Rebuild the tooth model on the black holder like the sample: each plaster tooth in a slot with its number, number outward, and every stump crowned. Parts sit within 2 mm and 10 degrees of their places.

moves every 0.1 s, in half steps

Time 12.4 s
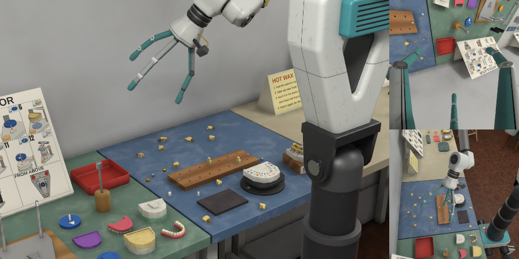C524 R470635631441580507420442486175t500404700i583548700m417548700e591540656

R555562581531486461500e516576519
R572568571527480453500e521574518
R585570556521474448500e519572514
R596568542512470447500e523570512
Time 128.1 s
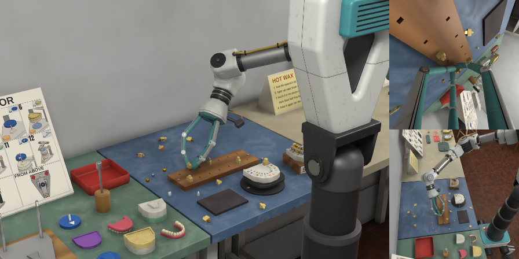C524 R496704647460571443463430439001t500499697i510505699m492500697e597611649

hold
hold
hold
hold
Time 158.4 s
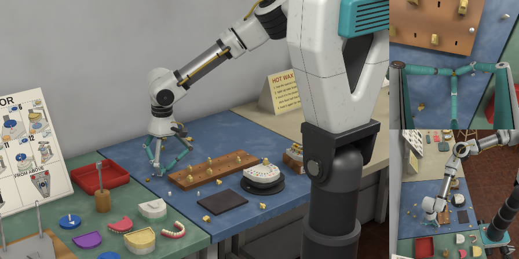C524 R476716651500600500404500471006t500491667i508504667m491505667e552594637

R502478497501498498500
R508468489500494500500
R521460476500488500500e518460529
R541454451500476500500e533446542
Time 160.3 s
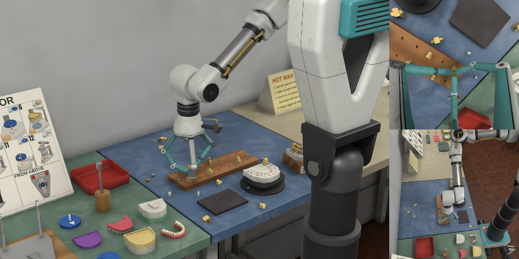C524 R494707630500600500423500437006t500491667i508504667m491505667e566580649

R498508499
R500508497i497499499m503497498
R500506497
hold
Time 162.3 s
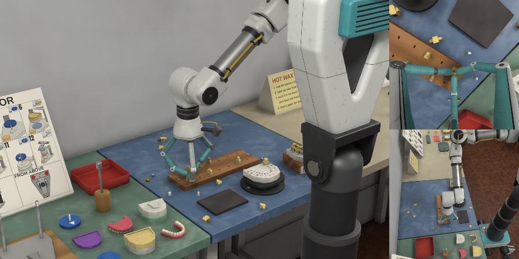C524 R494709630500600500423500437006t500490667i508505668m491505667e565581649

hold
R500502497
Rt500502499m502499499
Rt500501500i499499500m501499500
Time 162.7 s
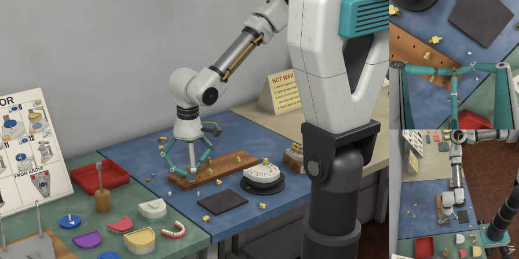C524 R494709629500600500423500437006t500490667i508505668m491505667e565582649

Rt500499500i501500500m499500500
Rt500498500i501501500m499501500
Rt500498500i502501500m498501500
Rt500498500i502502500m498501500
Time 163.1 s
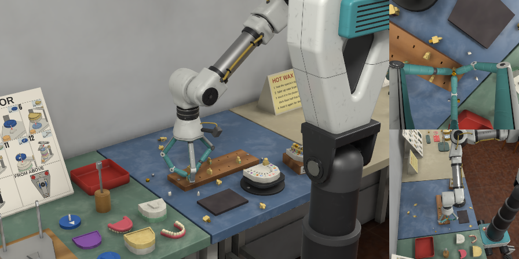C524 R494709629500600500423500437010t500488667i510505668m490506667e565582649

Rt500497500i503502500m497502500
Ri503502500
Rt500498500
hold
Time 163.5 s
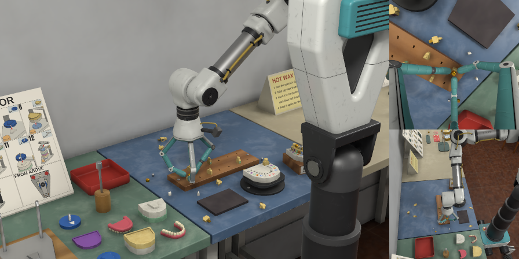C524 R494709629500600500423500437018t500485667i513508667m487508668e565582649

Ri500500499
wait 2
R501492498
R501484498
R500472497
R497464498
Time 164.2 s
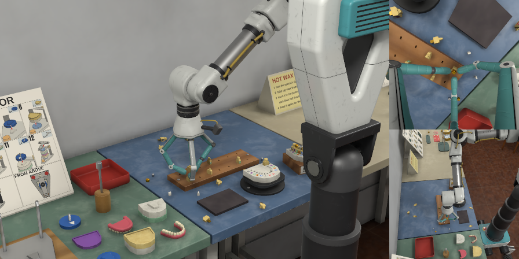C524 R494707630500600500423500437018t500485667i513508667m487508668e566581649

R489464502500498500500
R477470510
R454484521500496500500
R434498531501496498500
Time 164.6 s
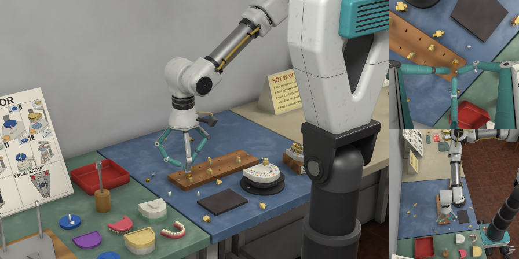C524 R490703632500600500424500435018t500485667i513508667m487508668e565578649

R417514541501494498500e441528459
R407524545500494500500e432540447
R408528546502494501500
R417532541
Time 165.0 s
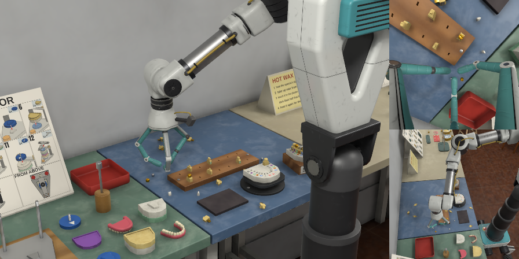C524 R475707640501600500426500433018t500485667i513508667m487508668e554584642

R437534531502496501500
R457534521
R478524509
hold
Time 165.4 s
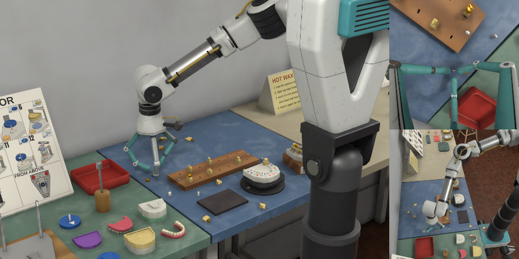C524 R468712644501600500427500432018t500485667i513508667m487508668e547592633

R498502499
hold
hold
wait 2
R500506497
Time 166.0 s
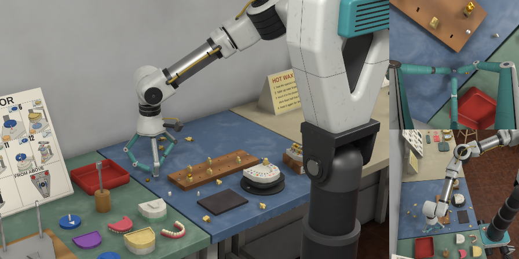C524 R468713644500600500427500432018t500485667i513508667m487508668e547593633

R498514499
R500520497
R498518499
R500514497
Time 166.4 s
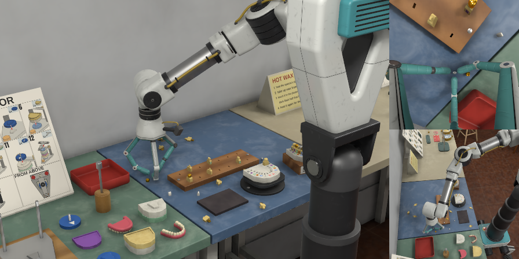C524 R468716644501600500427500432018t500485667i513508667m487508668e546595631

R500510497
hold
hold
Rt500502501i498499500m502498500
Rt500504501i496498500m504497500
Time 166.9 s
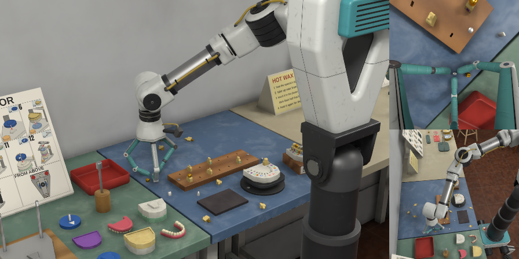C524 R468717644500600500427500432016t500485667i513507667m487508667e546596630

Rt500504501i496498500m504497500
Rt500504500i496497500m504498500
Rt500504500i496497500m504498500
Rt500504500i496497500m504498500
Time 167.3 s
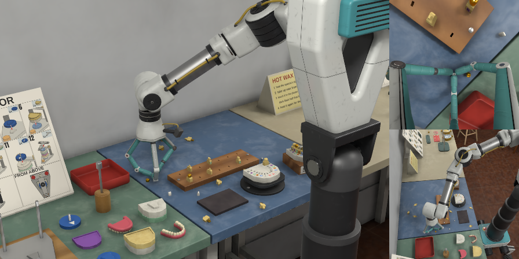C524 R468717644500600500427500432005t500491667i508504668m492504668e546596630

Rt500501500i498499499m502499499
Rt500502498i497498497m504498497
hold
Ri497499498m503498498
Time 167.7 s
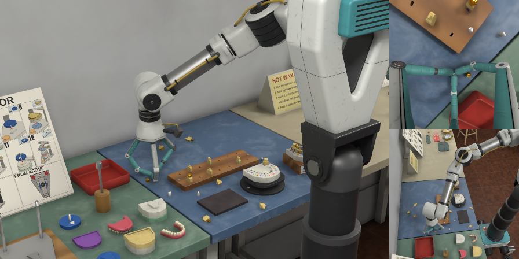C524 R468717644500600500427500432004t500491666i508504667m493504667e546596630

hold
hold
R501494498
R501490498
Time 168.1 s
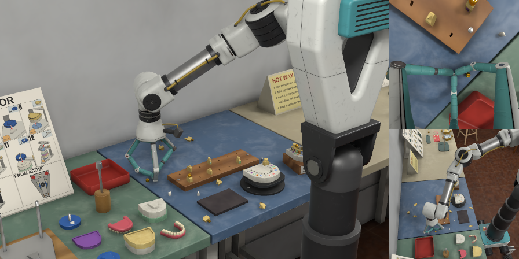C524 R468717644500600500427500432004t500491666i507504667m493504667e546596630

R501484498
R502478497500498500500
R512468497500486500500e512470524
R528460499500470500500
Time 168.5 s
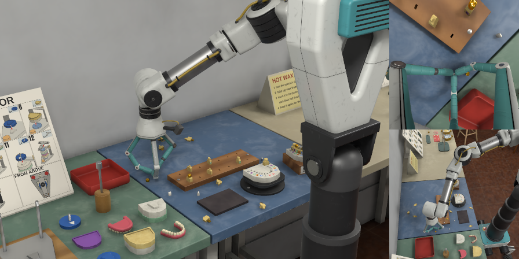C524 R468714644500600500428500431004t500491666i507504667m493504667e547594633

R559454501500442500500
R586454502500418500500e575440576
R606458502498402499500e585438576
R612466501498398499500e587444567
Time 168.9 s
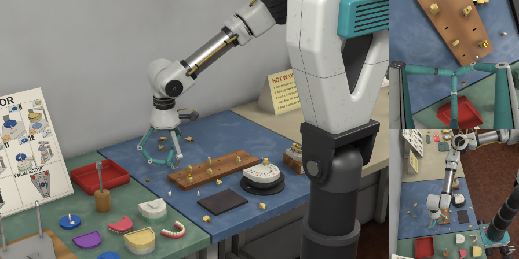C524 R480707645500600501461501408004t500491666i507504667m493504667e558584644

R593484499498412499500e571466548
R571502498498432499500e550484530
R541508498498458499500
hold
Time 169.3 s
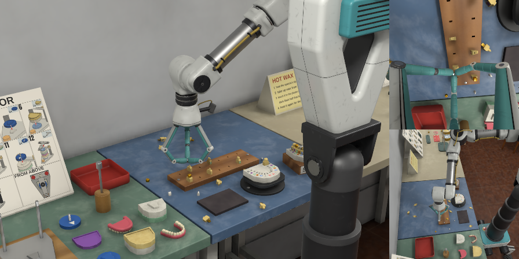C524 R493706645500600500503500400004t500491666i507504667m493504667e568579651

hold
R500498497501498498500
R500498497
hold
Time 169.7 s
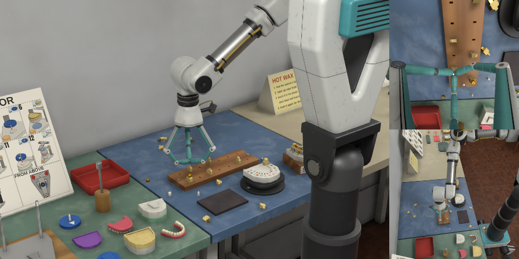C524 R494706645500600500506500400004t500491666i507504667m493504667e568579651

hold
R501502496
R501508496
R501510496
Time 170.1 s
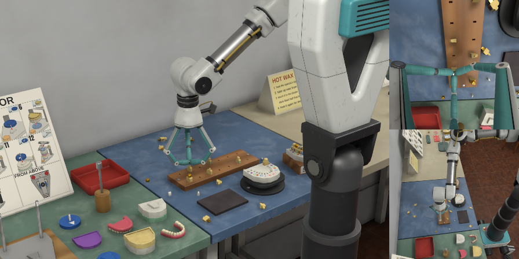C524 R494707645501600500506500400004t500491666i507504667m493504667e568579650

R500510497
R500506497
R500506497
hold
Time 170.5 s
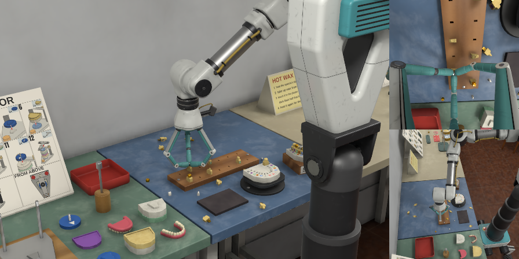C524 R494709645501600500506500400004t500491666i507504667m493504667e567581650

hold
R500500497
hold
hold
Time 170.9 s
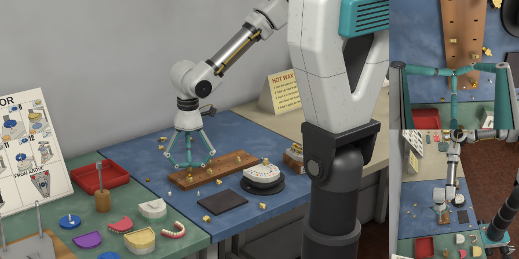C524 R494709645501600500506500400004t500491666i507504667m493504667e567581650

Rt500501500i497498498m503499498
hold
hold
R501500498
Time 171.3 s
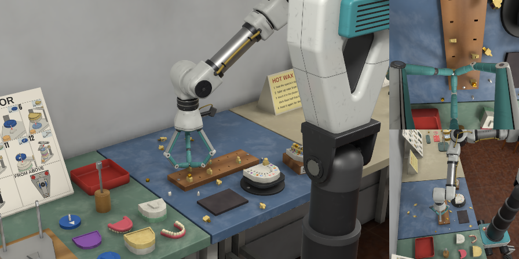C524 R494709645501600500506500400004t500491667i507504667m493504667e567581650

Ri498499499m502499499
Rt500501500i499500500m501500500
R500500497t500499500i501500500m499500500
Rt500498500i501501500m499501500
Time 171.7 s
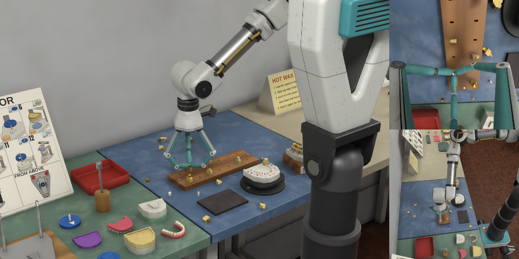C524 R494709645501600500506500400006t500490667i508505667m492504667e567581650

Rt500498500i502501500m498501500
Rt500497500i502501500m498501500
Rt500496500i504502500m496502500
Ri503502500
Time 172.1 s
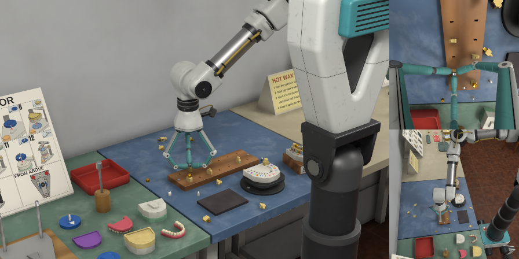C524 R494710645501600500506500400014t500486667i512506667m488506667e567581650

Rm498502500
Rm499501500
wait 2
R500490497
R500482497
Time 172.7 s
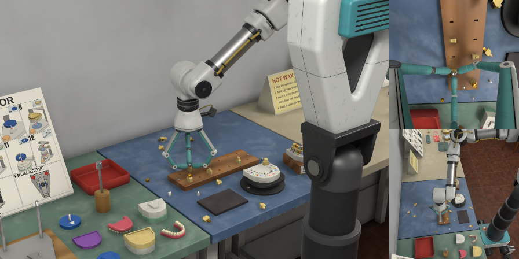C524 R494709645501600500506500400017t500485667i513507667m487508667e567581650

R500470497
R501464496500502500500
R502456494500512500500
R503456490500528500500
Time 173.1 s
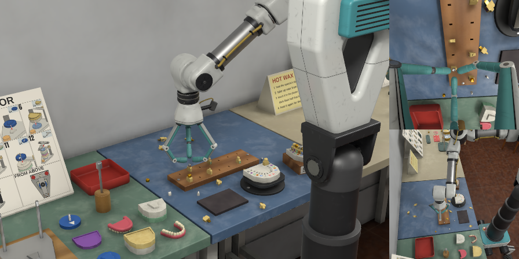C524 R494703644500600500503500400017t500485667i513507667m487508667e569578651

R503462480500556500500e510478507
R506470472500580500500e508484506
R508482466500598500500e505494504
R510492460500606500500
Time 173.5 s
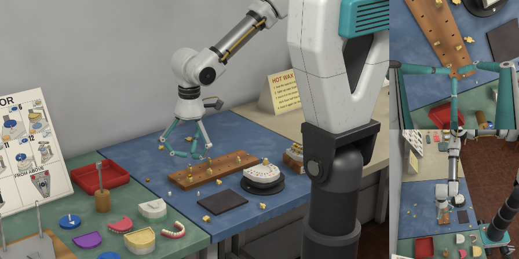C524 R495699640500600500459500409017t500485667i513507667m487508667e570575652

R508500459500610500500
R509504457500612500500
R509508457500612500500e507522500
R509508457503612500500e506522499
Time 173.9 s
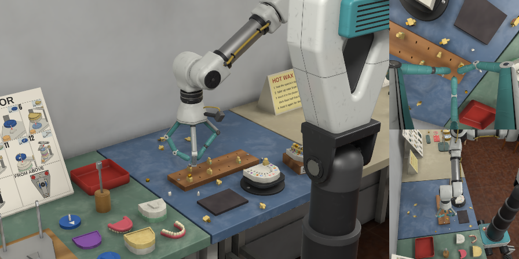C524 R497700634500600500413500450017t500485667i513507667m487508667e572578653

R509510457503612500500e504524498
R509510454500612500500e508530499
R509512457500612500500e511534498
R509512457500612500500e514538498
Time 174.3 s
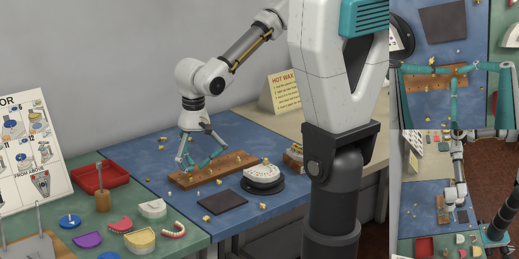C524 R498702627501600500401501512017t500485667i513507667m487508667e573582652

R511516458502612501500e511542496
R511518458502612501500e514546495
R510524460502610501500e513550492
R510532463500606500500e513556490
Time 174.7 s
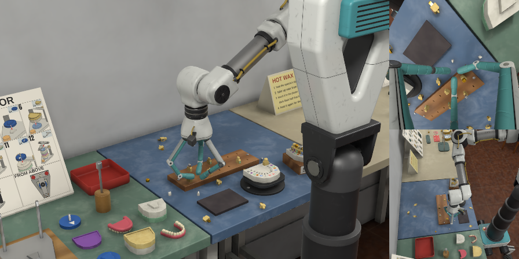C524 R500706620501600500427500568017t500485667i513507667m487508667e574589651

R506538472502586501500e510554487
R504542478502562501500e508548486
R502532487502536501500e503532490
hold
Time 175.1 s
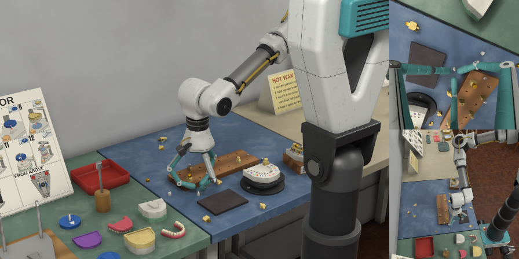C524 R501712617501600501455500589017t500485667i513507667m487508667e575597649

hold
hold
hold
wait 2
R500508497
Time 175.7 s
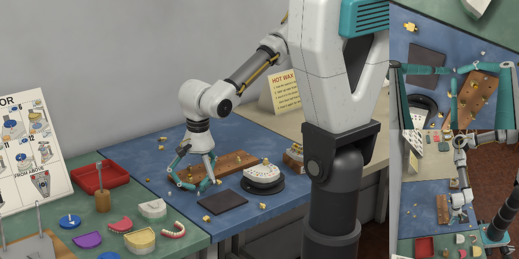C524 R501712617500600501456500590017t500485667i513507667m487508667e575598649

R500516497
R500520497
R498520499
R498514499
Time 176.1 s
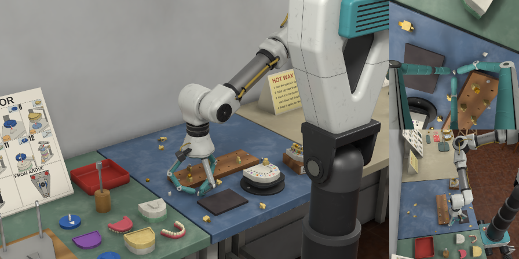C524 R500716617500600501456500590017t500485667i513507667m487508667e575600648

R500510497
R500506497
hold
hold
Rt500504501i496498500m504497500
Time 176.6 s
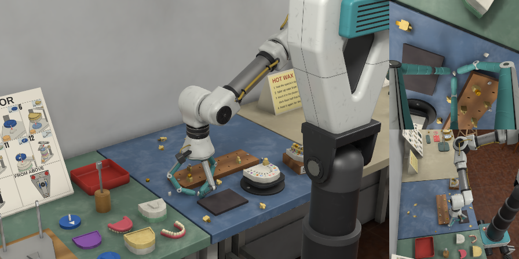C524 R500717617500600501456500590017t500485667i513507667m487508667e575600648

hold
Rt500504501i496498500m504498500
Rt500504501i496498500m504498500
Rt500504500i496498500m504498500
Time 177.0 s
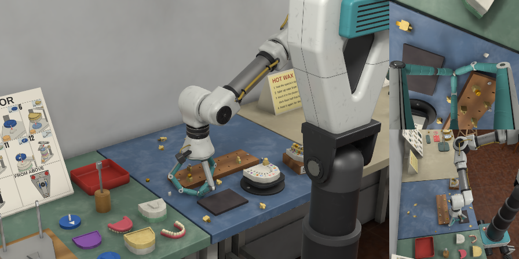C524 R500717617500600501456500590006t500491667i508505667m492505668e575600647

Rt500500501i500499500m501500500
Rt500501499i497498498m503498498
Rt500502498i497498497m504498497
hold
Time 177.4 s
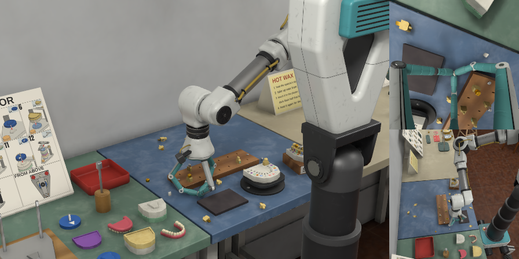C524 R500717617500600501456500590004t500491667i507504667m493504667e575601647

Rt500502499m503498498
hold
hold
R500496497
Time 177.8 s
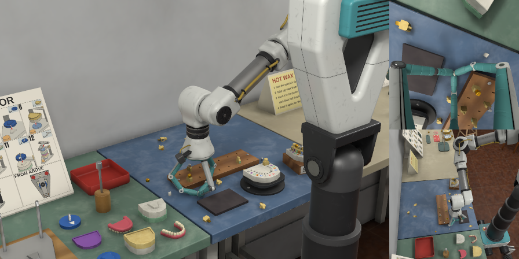C524 R500717617500600501456500590004t500492666i507504666m493504667e575601647

R500490497
R500484497
R498478499500502500500
R502466501500506500500
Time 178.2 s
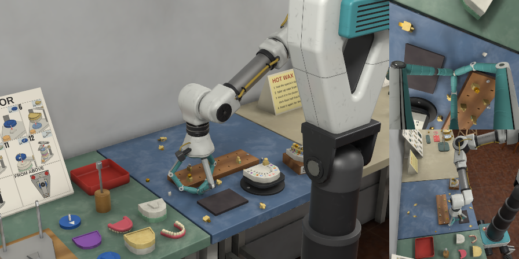C524 R500715617500600501456500590004t500492666i507504666m493504667e575600648

R503454510500514500500
R510444527500534500500e530470523
R516440549500556500500e542468527
R523446570500576500500e554474528
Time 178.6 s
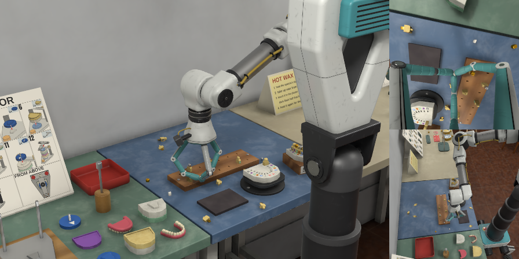C524 R502706623500600501476500597004t500492666i507504666m493504667e579596651

R528456583500588500500t500501500i498499500m502499499e561482525
R528472586500590500500e558494519
R527490580501586498500e553502512
R521512558501566498500t500502499e535514503
